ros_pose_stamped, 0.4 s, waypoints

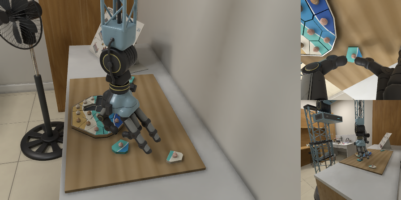R 578 -27 64, 0 -1 -100, 69 -72 1, 17, tips 0 -21 158, 30 124 157, 0 19 160, -30 122 159. Base. Camera 441 -645 615, 30 78 -54, 94 -32 6
pose: {position: {x: 0.5784, y: -0.0267, z: 0.0640}, orientation: {x: 0.927, y: 0.375, z: -0.001, w: 0.004}}
gripper: {position: 0.0174}
thumb: {thumb_x: 0.0000, thumb_y: -0.0214, thumb_z: 0.1583}
index: {index_x: 0.0303, index_y: 0.1244, index_z: 0.1568}
middle: {middle_x: 0.0000, middle_y: 0.0194, middle_z: 0.1598}
ring: {ring_x: -0.0303, ring_y: 0.1224, ring_z: 0.1591}
base: {forward: 0.0000, left: 0.0000, turn_left: 0.000}

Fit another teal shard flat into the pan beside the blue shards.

pose: {position: {x: 0.5797, y: -0.0425, z: 0.0608}, orientation: {x: 0.926, y: 0.377, z: -0.001, w: 0.005}}
gripper: {position: 0.0177}
thumb: {thumb_x: 0.0000, thumb_y: -0.0214, thumb_z: 0.1584}
index: {index_x: 0.0303, index_y: 0.1239, index_z: 0.1575}
middle: {middle_x: 0.0000, middle_y: 0.0196, middle_z: 0.1606}
ring: {ring_x: -0.0303, ring_y: 0.1261, ring_z: 0.1553}
base: {forward: 0.0004, left: 0.0000, turn_left: 0.000}
